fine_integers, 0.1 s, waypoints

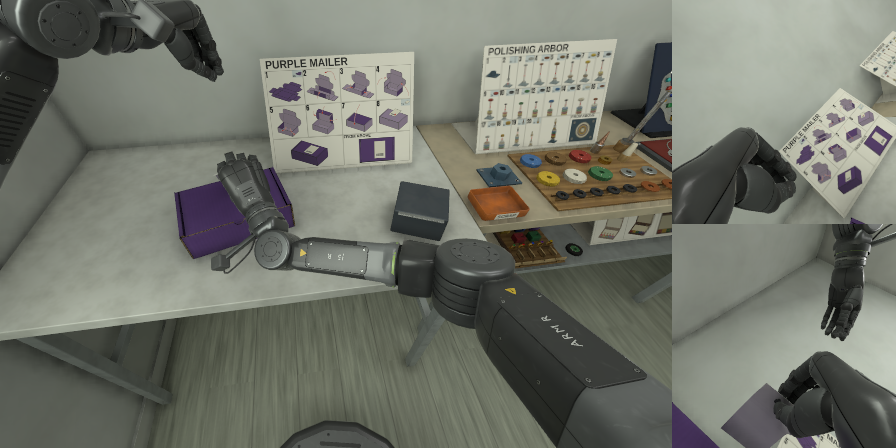R 583 251 169, 84 45 -31, 18 30 94, 0, tips 15 43 123, 20 53 125, 3 52 125, -12 45 121, -28 50 109. L 601 234 361, 46 -14 -88, -84 25 -48, 0, tips 15 -40 124, 22 -51 126, 4 -50 125, -13 -51 122, -28 -53 110. Base. Head 3 44. Camera 110 6 544, 67 4 -75, 5 -100 0
58287,25127,16878,9134,18926,12356,0,1496,4284,12263,1957,5309,12472,321,5157,12543,-1209,4542,12105,-2761,4978,10917,60051,23381,36093,-16690,22288,-5768,0,1458,-3959,12425,2151,-5110,12589,391,-5040,12529,-1268,-5101,12178,-2786,-5275,10965,0,0,0,524,7680

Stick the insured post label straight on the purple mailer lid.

58567,25401,15328,9298,18913,12515,0,1396,6084,11464,1957,3909,11772,447,4286,12062,-1205,4530,12103,-2766,4972,10917,60104,25201,32608,-16233,22890,-5625,0,1658,-5759,11725,1951,-4010,12189,491,-4540,12329,-1268,-5094,12179,-2792,-5267,10965,4,-3,1,583,7665
